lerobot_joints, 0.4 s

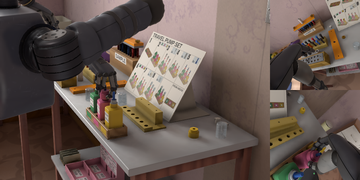R joints 105 -1 -109 104 -75 105 3, 375 -17 940, -4 -1 -100, 12 -99 1, 27, tips 15 25 124, 24 67 125, 6 68 125, -10 43 56, -22 42 51. L joints 1 73 34 130 77 -96 29, 397 396 1080, 0 0 -100, -100 0 0, 96, tips 15 12 123, 21 -106 124, 4 -106 125, -13 -107 122, -28 -104 102. Torso joints 670. Base. Camera -428 -1013 1413, 65 68 -34, 73 -68 1
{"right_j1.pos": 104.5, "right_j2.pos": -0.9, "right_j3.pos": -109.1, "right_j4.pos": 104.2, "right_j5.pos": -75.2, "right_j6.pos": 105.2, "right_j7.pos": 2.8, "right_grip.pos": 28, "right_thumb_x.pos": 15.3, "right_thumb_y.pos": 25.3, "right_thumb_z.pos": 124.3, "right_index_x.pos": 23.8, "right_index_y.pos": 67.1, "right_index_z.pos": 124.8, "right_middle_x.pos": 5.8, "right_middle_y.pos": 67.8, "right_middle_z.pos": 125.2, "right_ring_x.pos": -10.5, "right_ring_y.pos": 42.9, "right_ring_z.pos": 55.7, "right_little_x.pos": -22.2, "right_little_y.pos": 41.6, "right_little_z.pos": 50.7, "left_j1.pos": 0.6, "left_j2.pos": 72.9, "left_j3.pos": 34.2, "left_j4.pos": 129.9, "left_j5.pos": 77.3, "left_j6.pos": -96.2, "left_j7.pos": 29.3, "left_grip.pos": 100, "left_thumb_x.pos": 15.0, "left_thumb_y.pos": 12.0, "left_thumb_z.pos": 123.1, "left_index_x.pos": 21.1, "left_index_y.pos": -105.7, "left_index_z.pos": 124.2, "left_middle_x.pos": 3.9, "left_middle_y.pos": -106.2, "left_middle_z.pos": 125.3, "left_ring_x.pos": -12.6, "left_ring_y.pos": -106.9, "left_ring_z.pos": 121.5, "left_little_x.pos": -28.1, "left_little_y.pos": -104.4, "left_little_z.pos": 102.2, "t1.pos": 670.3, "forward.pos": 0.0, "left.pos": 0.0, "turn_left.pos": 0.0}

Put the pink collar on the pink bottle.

{"right_j1.pos": 102.3, "right_j2.pos": 3.7, "right_j3.pos": -110.6, "right_j4.pos": 92.0, "right_j5.pos": -53.2, "right_j6.pos": 98.7, "right_j7.pos": 35.6, "right_grip.pos": 13, "right_thumb_x.pos": 17.8, "right_thumb_y.pos": 47.0, "right_thumb_z.pos": 118.2, "right_index_x.pos": 21.9, "right_index_y.pos": 56.2, "right_index_z.pos": 122.5, "right_middle_x.pos": 5.8, "right_middle_y.pos": 58.2, "right_middle_z.pos": 122.2, "right_ring_x.pos": -10.7, "right_ring_y.pos": 43.2, "right_ring_z.pos": 55.6, "right_little_x.pos": -21.8, "right_little_y.pos": 41.5, "right_little_z.pos": 50.6, "left_j1.pos": 0.5, "left_j2.pos": 72.6, "left_j3.pos": 34.3, "left_j4.pos": 129.9, "left_j5.pos": 77.2, "left_j6.pos": -96.2, "left_j7.pos": 29.1, "left_grip.pos": 100, "left_thumb_x.pos": 15.0, "left_thumb_y.pos": 12.0, "left_thumb_z.pos": 123.1, "left_index_x.pos": 21.1, "left_index_y.pos": -105.6, "left_index_z.pos": 124.2, "left_middle_x.pos": 3.9, "left_middle_y.pos": -106.2, "left_middle_z.pos": 125.3, "left_ring_x.pos": -12.6, "left_ring_y.pos": -106.9, "left_ring_z.pos": 121.5, "left_little_x.pos": -28.1, "left_little_y.pos": -104.4, "left_little_z.pos": 102.2, "t1.pos": 671.2, "forward.pos": -0.1, "left.pos": 0.0, "turn_left.pos": 0.0}
